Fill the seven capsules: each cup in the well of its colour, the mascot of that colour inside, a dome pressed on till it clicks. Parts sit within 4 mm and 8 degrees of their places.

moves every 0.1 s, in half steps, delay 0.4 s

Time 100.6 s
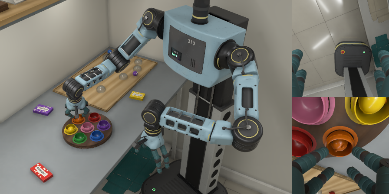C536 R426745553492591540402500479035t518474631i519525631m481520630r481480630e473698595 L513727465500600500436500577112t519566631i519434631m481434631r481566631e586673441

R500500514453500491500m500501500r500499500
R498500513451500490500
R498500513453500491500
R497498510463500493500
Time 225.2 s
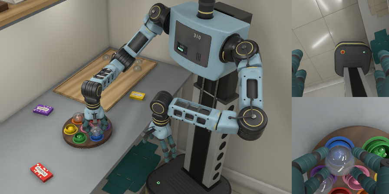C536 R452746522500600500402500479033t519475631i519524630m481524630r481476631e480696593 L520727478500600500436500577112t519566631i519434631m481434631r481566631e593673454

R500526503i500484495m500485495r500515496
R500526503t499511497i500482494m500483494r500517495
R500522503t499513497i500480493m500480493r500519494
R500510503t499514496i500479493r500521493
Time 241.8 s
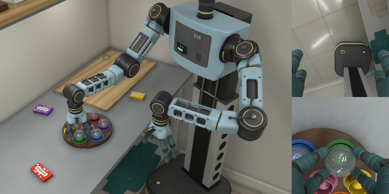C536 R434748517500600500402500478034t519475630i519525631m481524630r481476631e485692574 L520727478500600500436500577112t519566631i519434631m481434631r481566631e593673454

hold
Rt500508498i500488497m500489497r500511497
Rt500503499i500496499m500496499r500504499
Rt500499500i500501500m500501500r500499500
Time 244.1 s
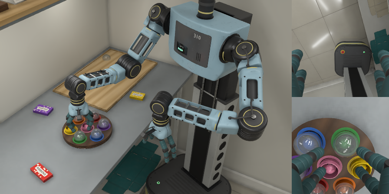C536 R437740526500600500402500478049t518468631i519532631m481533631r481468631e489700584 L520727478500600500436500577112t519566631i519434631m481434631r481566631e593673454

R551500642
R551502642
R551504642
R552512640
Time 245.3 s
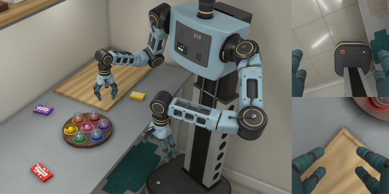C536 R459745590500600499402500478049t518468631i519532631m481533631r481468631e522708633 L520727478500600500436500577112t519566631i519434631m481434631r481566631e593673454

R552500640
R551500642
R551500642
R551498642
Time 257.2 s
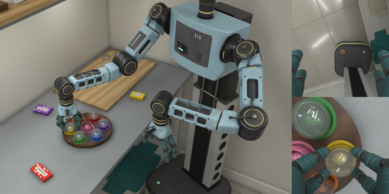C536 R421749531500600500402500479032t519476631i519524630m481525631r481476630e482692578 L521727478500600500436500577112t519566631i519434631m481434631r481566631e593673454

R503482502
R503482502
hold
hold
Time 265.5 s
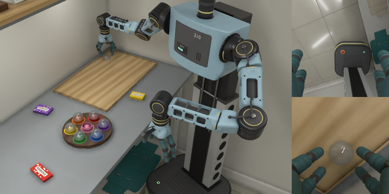C536 R444749704500600500403500474049t518467631i519532631m481533631r481467631e505687658 L520727478500600500436500577112t519566631i519434631m481434631r481566631e593673454

hold
hold
hold
hold
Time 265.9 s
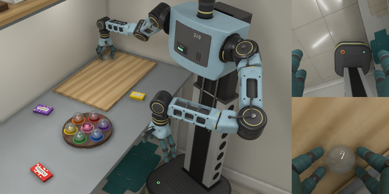C536 R444755704500600500403500474049t518467631i519532631m481533631r481467631e503687657 L520727478500600500436500577112t519566631i519434631m481434631r481566631e593673454

Rt500511500i500489500m500489500r500511500
Rt500503500i500495500m500495499r500505499
Rt500503500m500496500r500504500
Rt500505500i500495500m500495500r500505500
Rt500504500i500500501m500496500r500501500
Rt500504500i500501500m500495500r500499500
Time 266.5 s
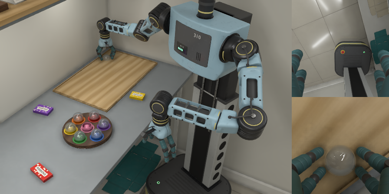C536 R444755704500600500403500474041t518472631i519529631m481529631r481471631e503687657 L520727478500600500436500577112t519566631i519434631m481434631r481566631e593673454

Rt500501500i500495499m500495499r500505499
Rt500504499i500489497m500491498r500511498
R502492501t500506498m500490497r500512497
R502478501i500491498r500510497
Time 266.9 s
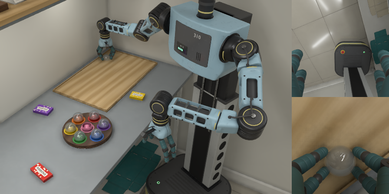C536 R444755704500600500403500474036t518474631i519527631m481526631r481473631e503687657 L520727478500600500436500577112t519566631i519434631m481434631r481566631e593673454

R502462501i500492498
R503450500
R503452492t500504499r500508498
R502462477
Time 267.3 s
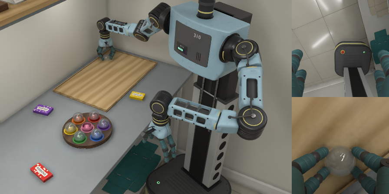C536 R444755704500600500403500474034t519475631i519525631m481525631r481475631e503687657 L520727478500600500436500577112t519566631i519434631m481434631r481566631e593673454

R501474454
R499486426
R499494398
R499498374
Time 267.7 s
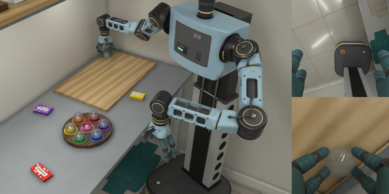C536 R444748704500600500403500474033t519476630i519525631m481524631r481475631e506687658 L520727478500600500436500577112t519566631i519434631m481434631r481566631e593673454

R498498358
R498498348497502500500
R497498346
R498500344e518544444
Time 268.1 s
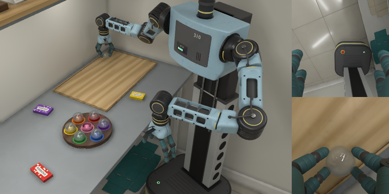C536 R443746693500600501403500474033t519475630i519525631m481524631r481475631e511693654 L520727478500600500436500577112t519566631i519434631m481434631r481566631e593673454

R498500344
R496498344
R496498344
R496498344
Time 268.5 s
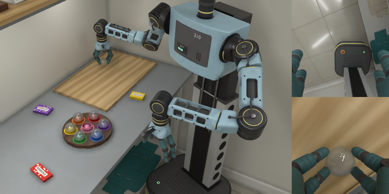C536 R443745673500600501403500475033t519475630i519525631m481524631r481475631e515699649 L520727478500600500436500577112t519566631i519434631m481434631r481566631e593673454

R497500343497502500500
R496498344
R496498344
R496498344
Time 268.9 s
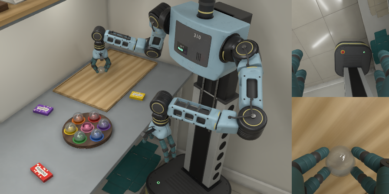C536 R442745649500600501403500475033t519475630i519525631m481524631r481475631e517705641 L520727478500600500436500577112t519566631i519434631m481434631r481566631e593673454

R496498344
R497496346
R497488346
R497480346
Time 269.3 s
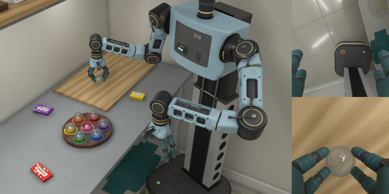C536 R442746625500600501403500476033t519475630i519525631m481524631r481475631e516708632 L520727478500600500436500577112t519566631i519434631m481434631r481566631e593673454

R496472347500502500500
R496468347
R496470347e452492419
R496480347e455488419
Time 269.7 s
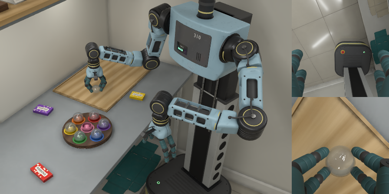C536 R441745601500600500403500476033t519475630i519525631m481524631r481475631e512711622 L520727478500600500436500577112t519566631i519434631m481434631r481566631e593673454

R498488348497500500500
R498494348
R496496354
R498498366499502502500
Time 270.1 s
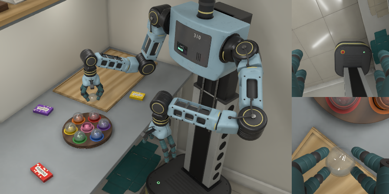C536 R440741577500600501403500477033t519475630i519525631m481524631r481475631e505711610 L520727478500600500436500577112t519566631i519434631m481434631r481566631e593673454

R497498387
R498500413
R499500443
R499498470497500500500
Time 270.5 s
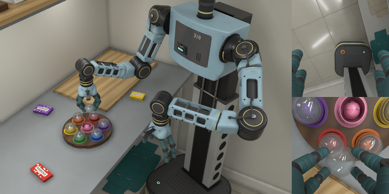C536 R440740550500600501403501477033t519475630i519525631m481524631r481475631e497707592 L520727478500600500436500577112t519566631i519434631m481434631r481566631e593673454

R501498488
hold
hold
hold
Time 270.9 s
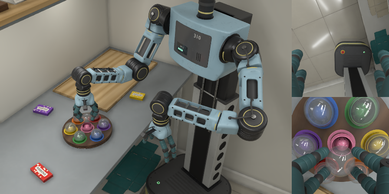C536 R439740537500600501402500478033t519475630i519525631m481524631r481475631e495704585 L520727478500600500436500577112t519566631i519434631m481434631r481566631e593673454

hold
hold
R500500503
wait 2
R500518503t500508498i500486496m500484495r500514496
R500534500t500513496i500479493m500478492r500521493
R500540500
R502536501
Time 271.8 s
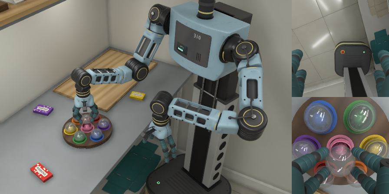C536 R439740536500600500402500478033t519475630i519525631m481524631r481475631e495704585 L520727478500600500436500577112t519566631i519434631m481434631r481566631e593673454

R502528501r500521493
R502522501
R500520503
R500522503
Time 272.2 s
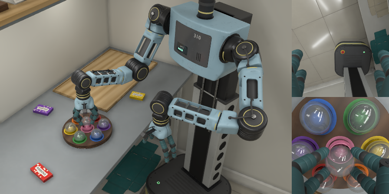C536 R439744536500600500402500478031t519476630i519523630m481523630r481476631e496704585 L520727478500600500436500577112t519566631i519434631m481434631r481566631e593673454

R500526503
R502526501
R502526501
R500522503i500479492r500522492
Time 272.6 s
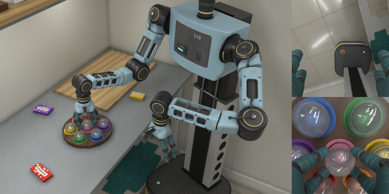C536 R439748536500600500402500478031t519476630i519524631m481523630r481475631e496705585 L520727478500600500436500577112t519566631i519434631m481434631r481566631e593673454

R500512503
R500502503
R500492503
R500484503
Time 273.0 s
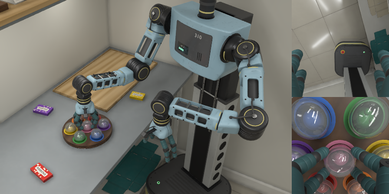C536 R439749536499600500402499478031t519476630i519524630m481523630r481475631e496704585 L521727478500600500436500577112t519566631i519434631m481434631r481566631e593673454

R502484504
hold
hold
R502496501
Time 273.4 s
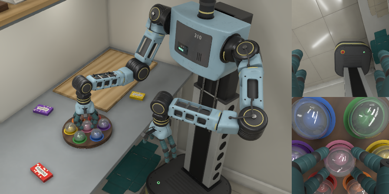C536 R439749536500600500402500478032t519476630i519524630m481523630r481475630e496705585 L520728478500600500436500577112t519566631i519434631m481434631r481566631e593673454

hold
hold
hold
hold
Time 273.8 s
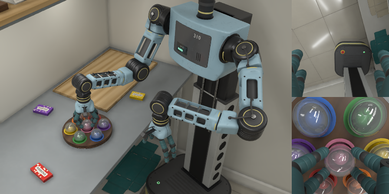C536 R439747536500600500402500478032t519476630i519524630m481524630r481475630e496705586 L520727478500600500436500577112t519566631i519434631m481434631r481566631e593673454

R502506501
R502512501
R502512501
hold
hold
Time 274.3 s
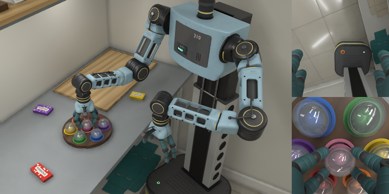C536 R439747536500600500402500478032t519476630i519524630m481524630r481475630e496705585 L520727478500600500436500577112t519566631i519434631m481434631r481566631e593673454

hold
Rt500510497i500484495m500484495r500517495
Rt500503500i500494499m500495499r500506499
Rt500499500i500501500m500501500r500499500
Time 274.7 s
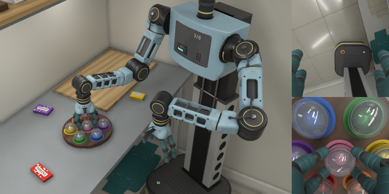C536 R439749536500600500402500478032t519476630i519524630m481524630r481475630e496705585 L520727478500600500436500577112t519566631i519434631m481434631r481566631e593673454

R500500503t500497500i500503500m500503500r500497500
Rt500495500i500505500m500505500r500495500
Rt499493500i500506500m500507500r500494500
Ri500506500
hold
R502496501t500499501i500502501
R502486501
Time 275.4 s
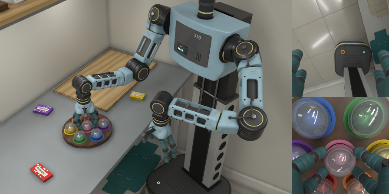C536 R439749536500600500402500478040t519472630i519528630m481528631r481472631e496705586 L520727478500600500436500577112t519566631i519434631m481434631r481566631e593673454

R502474501
R502462501
R502456504
R502460514
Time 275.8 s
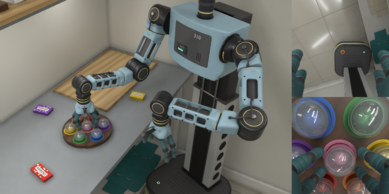C536 R439749536500600500402500478049t519467631i519533631m481532631r481468631e496705586 L520727478500600500436500577112t519566631i519434631m481434631r481566631e593673454

R505470528
R506482551
R509490573
R513494595
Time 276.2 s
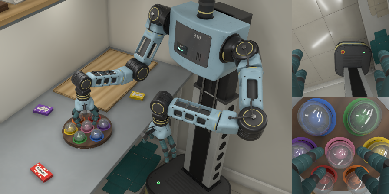C536 R439743536500600500402500478049t519467631i519533631m481532631r481468631e496704585 L520727478500600500436500577112t519566631i519434631m481434631r481566631e593673454

R513490613
R513484623e507516603
R514478628e488502637
R514474628e480490655
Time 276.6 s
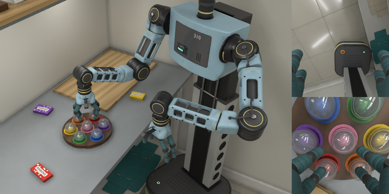C536 R440741543500600500402500478049t519467631i519533631m481532631r481468631e497706589 L520727478500600500436500577112t519566631i519434631m481434631r481566631e593673454

R517474628e486480650
R517474618e498476626
R514476604e506476602
R512480583e505476582
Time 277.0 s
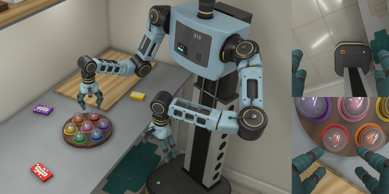C536 R442738564499600500402499479049t519467631i519533631m481532631r481468631e498709610 L520727478500600500436500577112t519566631i519434631m481434631r481566631e593673454

R509484560e500476566
R505490538e497480545
Re495488524
hold
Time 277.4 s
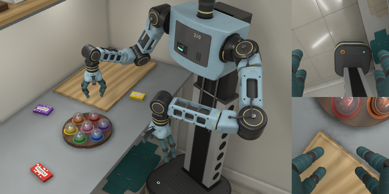C536 R443734580499600500402499478049t519467631i519533631m481532631r481468631e498706625 L520727478500600500436500577112t519566631i519434631m481434631r481566631e593673454

hold
hold
hold
hold
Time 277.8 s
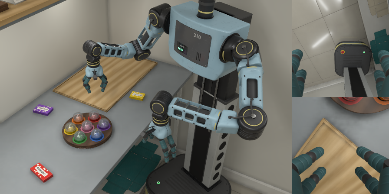C536 R444733586500600500402500478049t519467631i519533631m481532631r481468631e499703633 L520727478500600500436500577112t519566631i519434631m481434631r481566631e593673454

hold
hold
hold
hold
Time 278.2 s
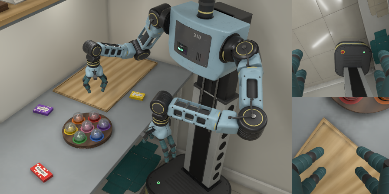C536 R444733586500600500402500478049t519467631i519533631m481532631r481468631e498703634 L520727478500600500436500577112t519566631i519434631m481434631r481566631e593673454

hold
hold
hold
hold
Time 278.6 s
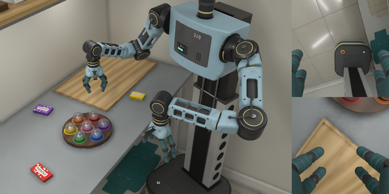C536 R444733586500600500402500478049t519467631i519533631m481532631r481468631e498703634 L520727478500600500436500577112t519566631i519434631m481434631r481566631e593673454

done
